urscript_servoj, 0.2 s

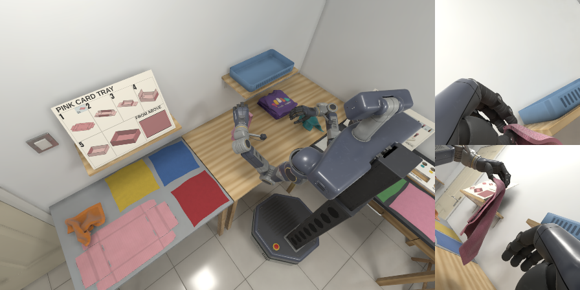R joints 47 9 -10 98 92 -102 -74, 409 -184 202, 32 70 -64, 27 58 77, 47, tips 15 16 125, 21 78 126, 4 78 126, -13 78 122, -27 80 109. L joints -5 28 35 119 64 -82 -34, 502 170 402, 64 -57 -52, -47 24 -85, 2, tips 14 -43 121, 21 -60 125, 4 -60 125, -13 -56 122, -28 -57 109. Torso joints 582. Base. Camera -87 753 1225, 47 -34 -81, -55 -83 2
servoj([0.8158, 0.1622, -0.1730, 1.7021, 1.6106, -1.7822, -1.2877]) # right
rq_move(130) # right
set_thumb([0.015, 0.016, 0.125]) # right
set_index([0.021, 0.078, 0.126]) # right
set_middle([0.004, 0.078, 0.126]) # right
set_ring([-0.013, 0.078, 0.122]) # right
set_little([-0.027, 0.080, 0.109]) # right
servoj([-0.0805, 0.4945, 0.6173, 2.0747, 1.1137, -1.4259, -0.5880]) # left
rq_move(250) # left
set_thumb([0.014, -0.043, 0.121]) # left
set_index([0.021, -0.060, 0.125]) # left
set_middle([0.004, -0.060, 0.125]) # left
set_ring([-0.013, -0.056, 0.122]) # left
set_little([-0.028, -0.057, 0.109]) # left
set_torso([0.582])
set_base([0.000, 0.000, 0.0000])

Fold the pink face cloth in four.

servoj([0.8154, 0.1631, -0.1732, 1.7008, 1.6105, -1.7818, -1.2876]) # right
set_ring([-0.013, 0.079, 0.122]) # right
set_little([-0.027, 0.081, 0.109]) # right
servoj([-0.0900, 0.5146, 0.6023, 2.0401, 1.0912, -1.4026, -0.6018]) # left
rq_move(255) # left
set_thumb([0.016, -0.051, 0.119]) # left
set_index([0.020, -0.052, 0.123]) # left
set_middle([0.004, -0.058, 0.123]) # left
set_base([-0.010, 0.000, 0.0057])
